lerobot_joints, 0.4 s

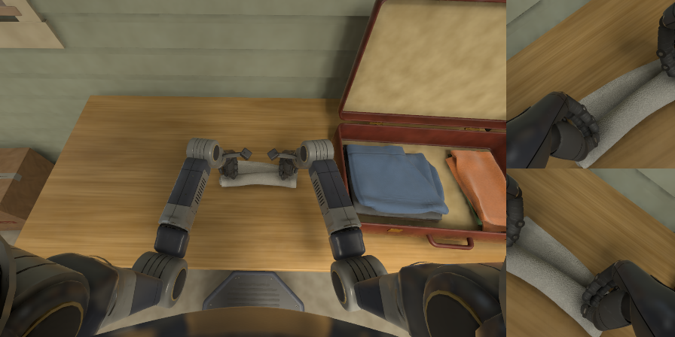R joints -3 15 -8 76 9 -67 7, 488 -97 839, -26 14 -95, 96 11 -25, 3, tips 15 39 124, 21 57 125, 4 57 125, -12 55 122, -28 56 109. L joints -17 15 6 75 5 -67 9, 485 77 838, -27 -15 -95, -96 9 26, 0, tips 16 -43 123, 21 -57 125, 4 -57 125, -13 -53 122, -28 -55 110. Torso joints 717. Base. Head 1 60. Camera 100 1 1561, 50 1 -87, 2 -100 0
{"right_j1.pos": -3.1, "right_j2.pos": 14.9, "right_j3.pos": -8.0, "right_j4.pos": 75.6, "right_j5.pos": 8.5, "right_j6.pos": -67.0, "right_j7.pos": 7.4, "right_grip.pos": 3, "right_thumb_x.pos": 15.2, "right_thumb_y.pos": 38.7, "right_thumb_z.pos": 123.9, "right_index_x.pos": 20.9, "right_index_y.pos": 56.5, "right_index_z.pos": 125.2, "right_middle_x.pos": 4.0, "right_middle_y.pos": 56.5, "right_middle_z.pos": 125.1, "right_ring_x.pos": -12.5, "right_ring_y.pos": 54.6, "right_ring_z.pos": 121.9, "right_little_x.pos": -27.8, "right_little_y.pos": 55.9, "right_little_z.pos": 109.0, "left_j1.pos": -17.0, "left_j2.pos": 15.4, "left_j3.pos": 6.2, "left_j4.pos": 74.8, "left_j5.pos": 4.7, "left_j6.pos": -67.3, "left_j7.pos": 8.9, "left_grip.pos": 0, "left_thumb_x.pos": 15.7, "left_thumb_y.pos": -42.6, "left_thumb_z.pos": 122.7, "left_index_x.pos": 21.0, "left_index_y.pos": -56.5, "left_index_z.pos": 124.6, "left_middle_x.pos": 3.9, "left_middle_y.pos": -57.3, "left_middle_z.pos": 124.9, "left_ring_x.pos": -12.8, "left_ring_y.pos": -53.2, "left_ring_z.pos": 121.6, "left_little_x.pos": -28.0, "left_little_y.pos": -54.7, "left_little_z.pos": 109.6, "t1.pos": 716.6, "forward.pos": 0.0, "left.pos": 0.0, "turn_left.pos": 0.0, "pan.pos": 1.0, "tilt.pos": 60.1}

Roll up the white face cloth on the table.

{"right_j1.pos": -3.2, "right_j2.pos": 17.7, "right_j3.pos": -7.8, "right_j4.pos": 72.9, "right_j5.pos": 9.4, "right_j6.pos": -71.0, "right_j7.pos": 7.8, "right_grip.pos": 12, "right_thumb_x.pos": 14.6, "right_thumb_y.pos": 33.4, "right_thumb_z.pos": 125.1, "right_index_x.pos": 21.0, "right_index_y.pos": 60.4, "right_index_z.pos": 125.8, "right_middle_x.pos": 4.0, "right_middle_y.pos": 60.4, "right_middle_z.pos": 125.7, "right_ring_x.pos": -12.5, "right_ring_y.pos": 60.9, "right_ring_z.pos": 121.8, "right_little_x.pos": -27.8, "right_little_y.pos": 62.6, "right_little_z.pos": 109.0, "left_j1.pos": -16.7, "left_j2.pos": 17.5, "left_j3.pos": 6.4, "left_j4.pos": 72.7, "left_j5.pos": 5.2, "left_j6.pos": -70.8, "left_j7.pos": 8.7, "left_grip.pos": 11, "left_thumb_x.pos": 15.3, "left_thumb_y.pos": -33.5, "left_thumb_z.pos": 124.7, "left_index_x.pos": 21.1, "left_index_y.pos": -59.9, "left_index_z.pos": 125.6, "left_middle_x.pos": 3.9, "left_middle_y.pos": -60.0, "left_middle_z.pos": 125.6, "left_ring_x.pos": -12.8, "left_ring_y.pos": -60.0, "left_ring_z.pos": 121.5, "left_little_x.pos": -28.0, "left_little_y.pos": -61.6, "left_little_z.pos": 109.1, "t1.pos": 716.5, "forward.pos": 0.0, "left.pos": -0.1, "turn_left.pos": 0.0, "pan.pos": 1.1, "tilt.pos": 59.9}
